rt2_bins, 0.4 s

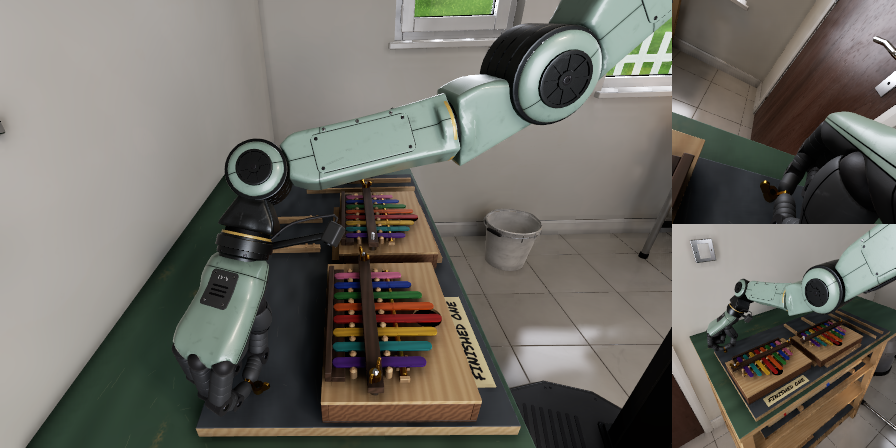R 634 399 42, 1 0 -100, 7 100 0, 0, tips 22 46 128, 25 64 131, 8 53 85, -13 48 76. Camera 431 629 434, 28 -82 -50, -95 -30 -3

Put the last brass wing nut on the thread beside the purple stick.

0 124 114 151 127 128 100 255 128 128 128 128 128 128 128 128 128 128 129 127
